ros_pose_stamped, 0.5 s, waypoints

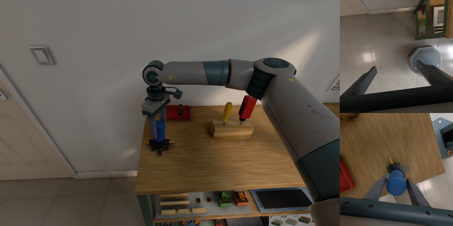R 595 -6 104, 0 -1 -100, -82 57 0, 63. L 342 478 287, 0 0 -100, 0 -100 0, 128. Base. Head -6 36. Camera 142 -7 522, 81 -9 -58, -10 -99 0
right_pose: {position: {x: 0.5951, y: -0.0060, z: 0.1039}, orientation: {x: 0.464, y: -0.886, z: 0.003, w: 0.001}}
right_gripper: {position: 0.0632}
left_pose: {position: {x: 0.3425, y: 0.4779, z: 0.2871}, orientation: {x: 1.000, y: 0.000, z: -0.001, w: 0.001}}
left_gripper: {position: 0.1280}
base: {forward: 0.0000, left: 0.0000, turn_left: 0.000}
head: {pan: -0.105, tilt: 0.620}

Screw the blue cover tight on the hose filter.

right_pose: {position: {x: 0.5957, y: -0.0059, z: 0.1035}, orientation: {x: 0.879, y: -0.477, z: -0.001, w: 0.003}}
left_pose: {position: {x: 0.3424, y: 0.4776, z: 0.2873}, orientation: {x: 1.000, y: 0.000, z: -0.001, w: 0.000}}
base: {forward: 0.0000, left: -0.0002, turn_left: 0.000}
head: {pan: -0.102, tilt: 0.620}
